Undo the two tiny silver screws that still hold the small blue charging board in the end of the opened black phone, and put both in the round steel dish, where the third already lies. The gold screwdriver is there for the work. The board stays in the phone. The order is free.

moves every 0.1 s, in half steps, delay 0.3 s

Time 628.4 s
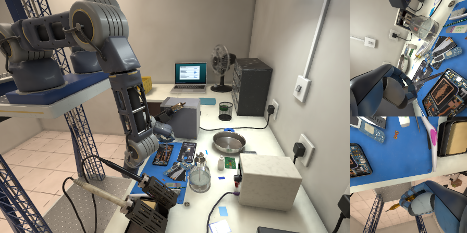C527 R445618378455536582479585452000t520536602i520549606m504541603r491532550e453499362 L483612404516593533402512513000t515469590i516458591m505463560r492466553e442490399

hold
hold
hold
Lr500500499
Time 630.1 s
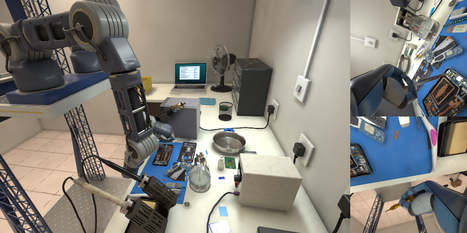C527 R445618378455536582479585452000t520536602i520549606m504541603r491532550e453499362 L483612405516593533402512513000t515470591i516458592m505463560r492466553e442490399

Lm500500497
Lr500500498
Lm500500498r500499498
hold
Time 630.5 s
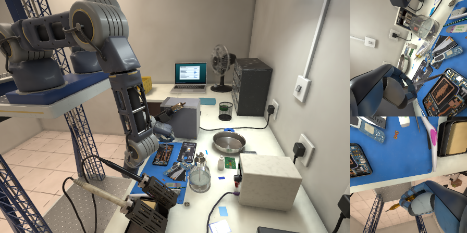C527 R445618378455536582479585452000t520536602i520549606m504541603r491532550e453499362 L483612405516593533402512513000t515469590i516458592m505463558r492466552e442490399

hold
Li500503498
Lm500500501
Lr500500501
hold
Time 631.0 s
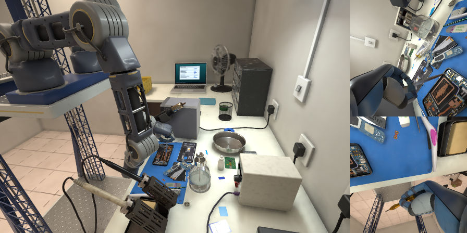C527 R445618378455536582479585452000t520536602i520549606m504541603r491532550e453499362 L483612405516593533402512513000t515469590i517458592m505463556r492465550e442490399

hold
Lt500497499i500502499m500500501
Lt500498499
Lr500501501
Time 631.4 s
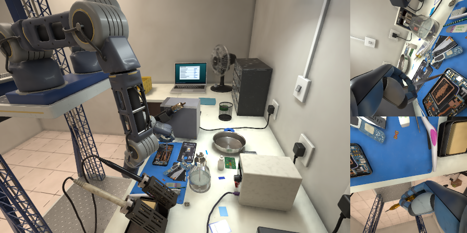C527 R445618378455536582479585452000t520536602i520549606m504541603r491532550e453499362 L483612405516593533402512513000t515469590i516458592m505463557r492465550e442490399

Lm500500501
Lm500500502r500501502
hold
hold
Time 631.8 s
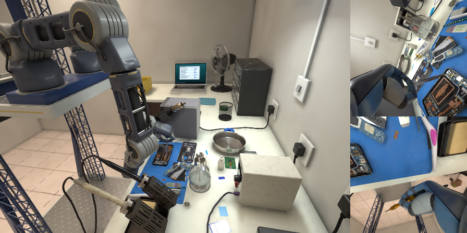C527 R445618378455536582479585452000t520536602i520549606m504541603r491532550e453499362 L483612405516593533402512513000t515469590i516457592m505464557r492466551e442490399

Lt500498500
Lm500500501
Li500502499r500500501
hold
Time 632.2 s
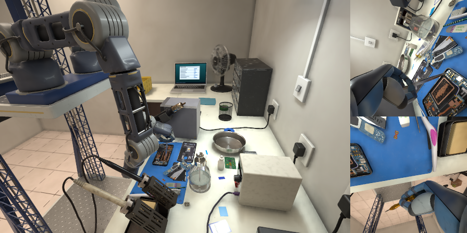C527 R445618378455536582479585452000t520536602i520549606m504541603r491532550e453499362 L483612405516593533402512513000t515469590i516457592m505464559r492466553e442490399

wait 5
L500498500t501498498i501503498r500500499
hold
L498498500m500499499
hold
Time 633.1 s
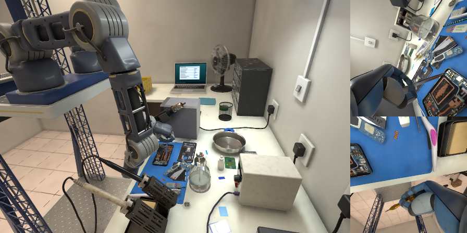C527 R445618378455536582479585452000t520536602i520549606m504541603r491532550e453499362 L483612405516593533402512513000t514469591i516457592m505464559r492466554e442490399

L498498500
hold
hold
Lt500498500
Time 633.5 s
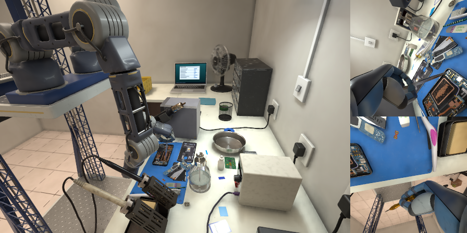C527 R445618378455536582479585452000t520536602i520549606m504541603r491532550e453499362 L483612405516593533402512513000t515469590i517458592m505463559r492466553e442490399

Li500502499
Lm500500501
hold
hold
hold
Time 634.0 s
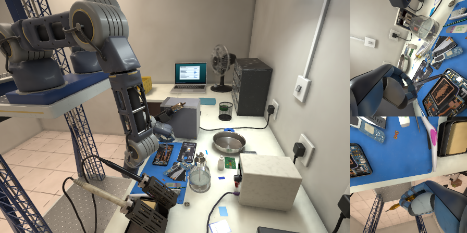C527 R445618378455536582479585452000t520536602i520549606m504541603r491532550e453499362 L483612404516593533402512513000t515470590i517458592m505463559r492466553e442490399

Lr500500501
hold
Lm500500501
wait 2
Lt501496498i501504498r500500499
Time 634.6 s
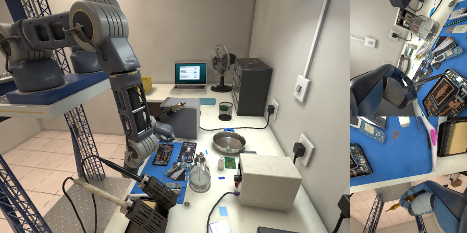C527 R445618378455536582479585452000t520536602i520549606m504541603r491532550e453499362 L483612404516593533402512513000t515470591i516457592m505463559r492466553e442490399

Li501504497m500500498r500499498
Lm500500497r500500498
Lt501496498r500500498
Lm500500497r500500498
